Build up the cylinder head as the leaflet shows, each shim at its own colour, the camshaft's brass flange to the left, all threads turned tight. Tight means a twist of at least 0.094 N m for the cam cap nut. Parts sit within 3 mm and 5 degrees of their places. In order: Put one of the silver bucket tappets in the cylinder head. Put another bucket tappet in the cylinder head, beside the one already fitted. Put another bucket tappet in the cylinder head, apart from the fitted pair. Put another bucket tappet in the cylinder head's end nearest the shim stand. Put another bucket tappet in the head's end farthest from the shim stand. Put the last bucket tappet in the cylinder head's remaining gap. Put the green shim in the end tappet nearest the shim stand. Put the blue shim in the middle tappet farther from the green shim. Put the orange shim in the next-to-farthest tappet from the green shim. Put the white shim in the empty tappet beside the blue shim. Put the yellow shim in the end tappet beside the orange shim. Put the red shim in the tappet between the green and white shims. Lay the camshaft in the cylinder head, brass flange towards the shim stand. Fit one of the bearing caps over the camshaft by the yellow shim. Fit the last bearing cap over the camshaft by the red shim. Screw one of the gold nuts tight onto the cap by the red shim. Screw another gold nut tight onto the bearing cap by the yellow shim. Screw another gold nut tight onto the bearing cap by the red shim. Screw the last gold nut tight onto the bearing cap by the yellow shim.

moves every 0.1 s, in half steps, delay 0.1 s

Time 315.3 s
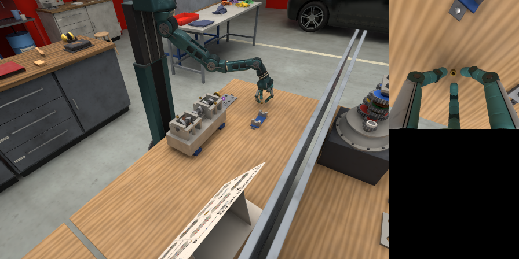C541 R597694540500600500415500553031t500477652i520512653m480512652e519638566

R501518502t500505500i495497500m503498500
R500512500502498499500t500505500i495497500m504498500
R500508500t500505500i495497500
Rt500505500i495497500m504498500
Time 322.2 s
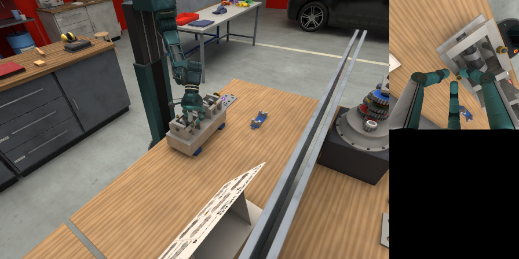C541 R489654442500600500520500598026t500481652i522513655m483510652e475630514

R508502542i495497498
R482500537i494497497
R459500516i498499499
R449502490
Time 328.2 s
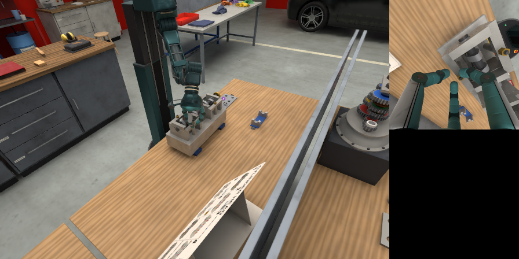C541 R488655441499600500520500598025t500481652i522512654m484509652e475629513

R511500552i494497499
R483500541i493496498m499500500
R462502517i498499499
R452506491m499500501
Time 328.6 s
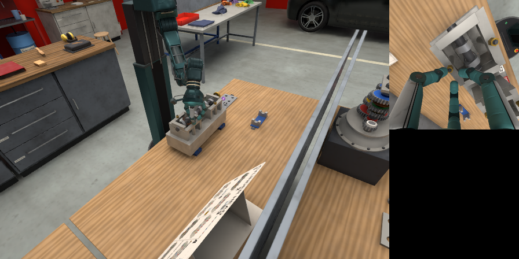C541 R486654447500600499520501598024t500476654i516509652m484509652e474635517

R464506474t500508498
R498498472i501500501
R524498480t500501500
R525500493t500499500m505497498
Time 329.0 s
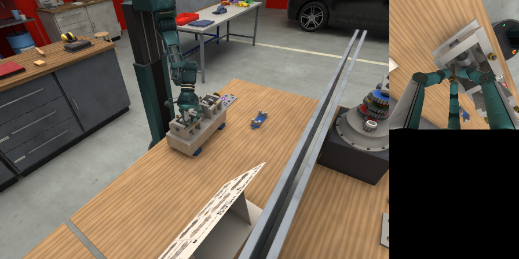C541 R486654443500600500520500598022t500482652i517510653m482510653e473631514

R511502506
R500500509m501499499
hold
hold
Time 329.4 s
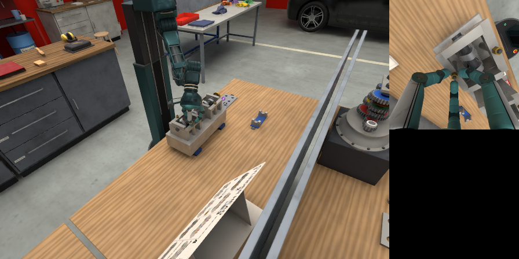C541 R486654444500600500520500598021t500481652i517510653m484509652e474632515

hold
hold
hold
hold
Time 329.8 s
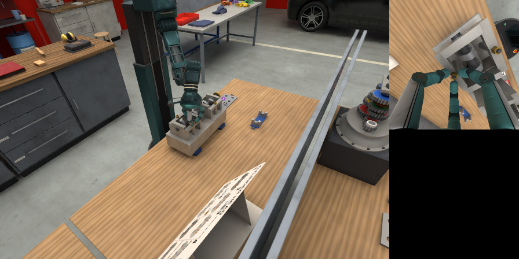C541 R486655444500600500520500598021t500481652i517510653m484509652e474632515

hold
hold
R502502499
hold
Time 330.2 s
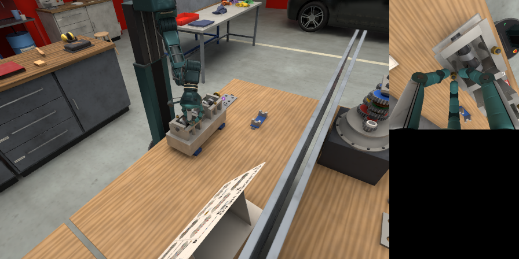C541 R486655444500600500520500598021t500481652i517510653m484509652e474632515

R500500500
R498498495
R495500485
R506500484
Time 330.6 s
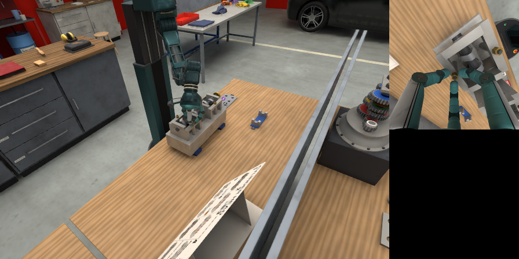C541 R486655442500600500520500598021t500481652i517510653m484509652e474631514

R527500492
R531500510
R518500536
R495502542i494496497
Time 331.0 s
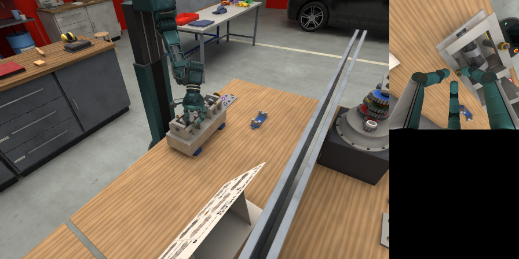C541 R490655446500600500520500598023t500481652i518510653m484509652e476632515

R467502528
R453502504i499499500
R450504481t500507498
R477498464t500507498
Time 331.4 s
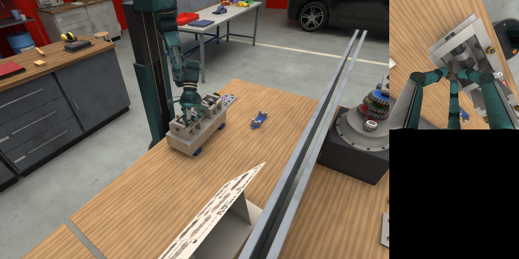C541 R483655446500600500520500598022t500480653i516509652m483510652e472634516

R512498459t500502499
R534500465
R545504488t500499501m508495498
R536502521t500499501m503498500
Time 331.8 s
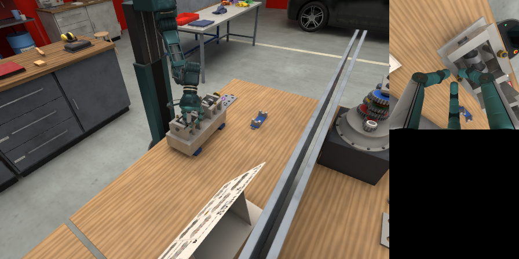C541 R487655440499600500520500598023t500482652i519511654m483510652e475629513

R520498548i498499499m501500500
R499500551i494497497
R472500530
R455504503i499499499
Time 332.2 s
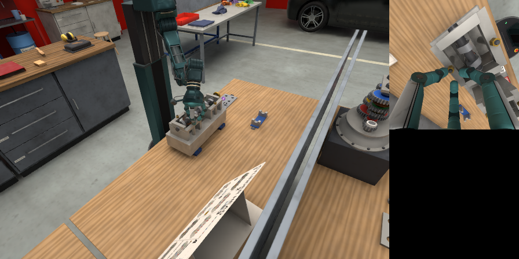C541 R487654447500600498519502598026t500474655i516509652m484509652e475635517

R451506478t500508497
R475500465t500508497i500500501
R510498460t500502499
R533500465
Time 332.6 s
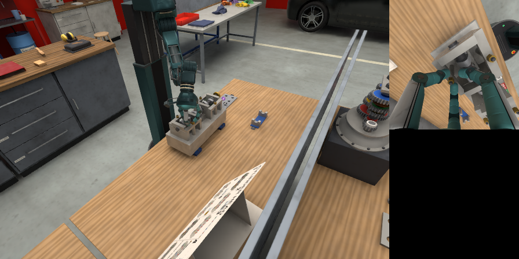C541 R484654442500600500520500598025t500482652i516509653m477513655e472631514

R540504491t500499501m508495497
R528502518m503498499
R507498534i498499499m501500500
R496500530i495497498
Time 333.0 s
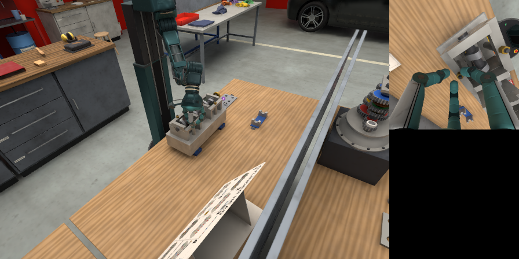C541 R488655444500600500520500598022t500481653i518510653m484509652e475632515

R490500507
R490502493502490499500i499500500m499500500
R492502493502470499500
R495500498500468500500
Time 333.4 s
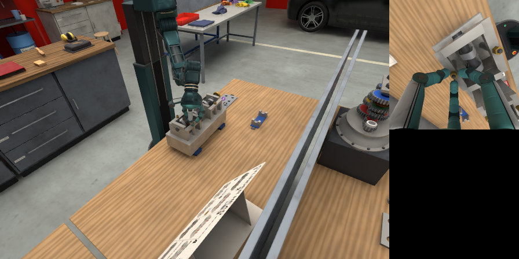C541 R486655444500600500507500600021t500481653i516509653m484509652e473633515

R501498502498482501500
hold
hold
R499500498
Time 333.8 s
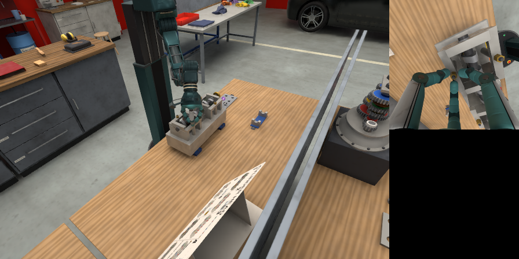C541 R487655444500600500502500600021t500481653i516509653m484510652e472633515

hold
hold
R498498501
hold
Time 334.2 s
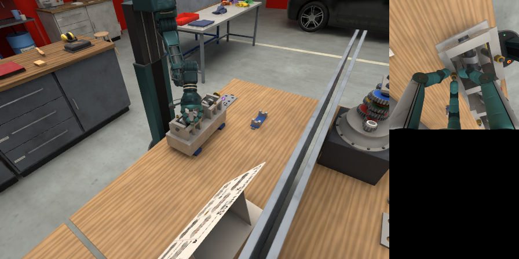C541 R486655444500600500502500600021t500481653i516509653m484510652e472633515

hold
hold
R498502501500508500500t500506500i495497500m504498500
R501502502500514500500
R501502502500510500500t500506500i495497500m504497500
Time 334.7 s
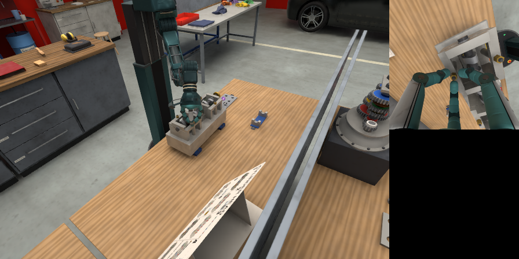C541 R486655444500600500507500600014t500486653i513508653m486508653e472633515

Rt500506500i494497500m505497500
R500502500t500501499i495497499m501500499
Rm500500499
Rt500512494i487493492m513492492
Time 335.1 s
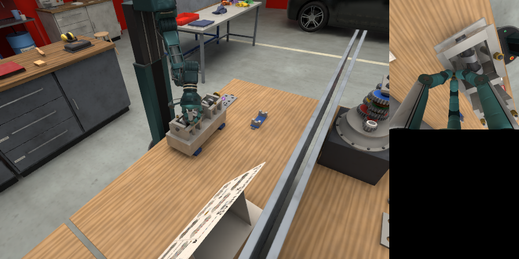C541 R486655444500600500509500600011t500486653i510506653m486508653e473633515

R500502500500502500500t500520490i479488485m523487486
R500500500500518500500t500521489i478487484m524486485
R501500502500532500500
R501500502500540500500
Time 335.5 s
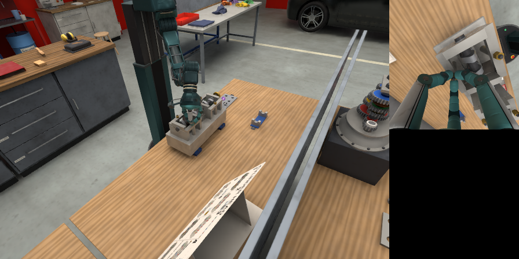C541 R486655444500600500518500598007t500489653i509505652m488507652e474633515

R500500500502540499500
R500500500500538500500t500522487i475486481m525485482
R500500500500536500500t500524486i473484478m528483479
R500500500500536500500t500527483i470483475m531482475
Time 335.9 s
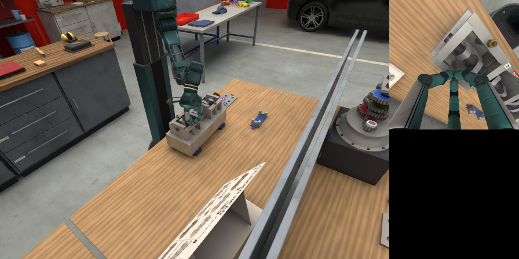C541 R486655444500600500545500589007t500488653i509505652m488507652e476630514

R500500500500536500500
R502500499501536502500m531482476
R502500499501536502500
R502500499500536500500
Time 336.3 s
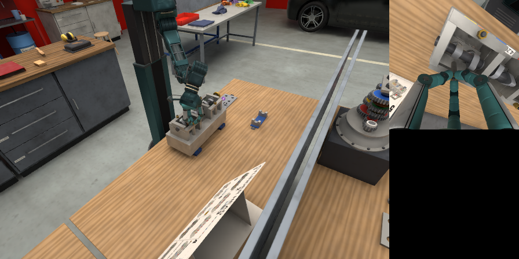C541 R486655445500600500569500572006t500489652i506504651m487508653e478627513

R504500494499532498500t500525484i474485478m532481475
R505500491500520500500i477487481m533480474
Rt499521487i479489483m534479473
R502510490t500521486i476486479m531482475
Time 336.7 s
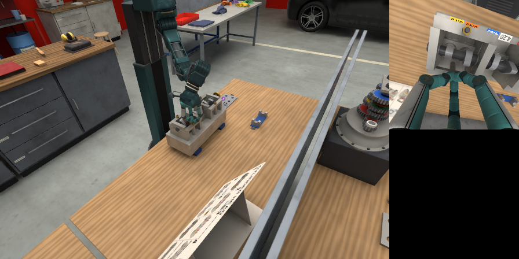C541 R486654445500600500579500561000t500493651i503502650m488507652e480624512

hold
Ri477486479m531482476
R502508490t500514491i484491487m523487484
Rt500500497i500500497m508495494
R500506491t500490501i511506502m496502500
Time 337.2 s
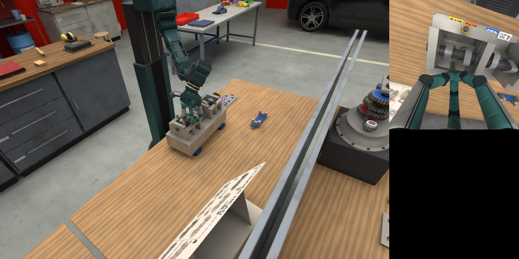C541 R486654445500600500580500560001t500491650i505503649m489506652e480624511

Rt500490502i512507503m494504501
R498506496t500490503m492505502
Rt500496501m493504502
Rm498501501
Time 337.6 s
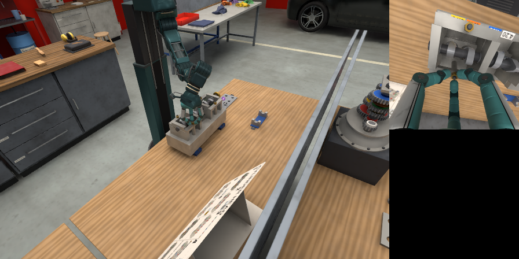C541 R486655444500600500580500561021t500481652i515509652m483510652e480624511

Rm501500500
R503500501
R503500501
hold
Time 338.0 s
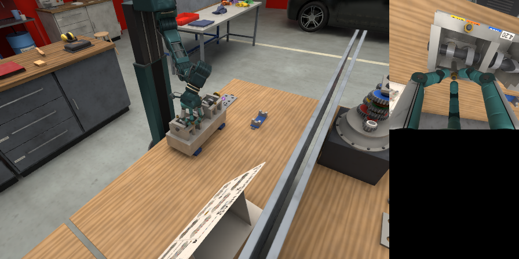C541 R486655444500600500579500561022t500481652i516509652m483510653e480624512

hold
R501498502
R501498502500496500500
R500500500500472500500
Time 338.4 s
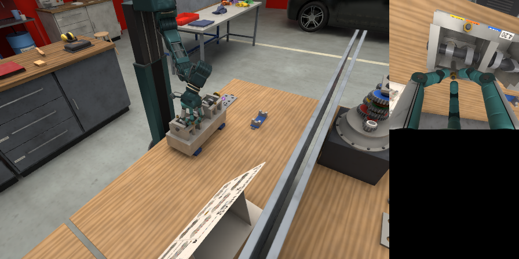C541 R486654445500600500579500562022t500481652i516509652m483510653e480624512

R500502500500446500500
R500500500500432500500
R500498500499436498500
R498500501499460498500
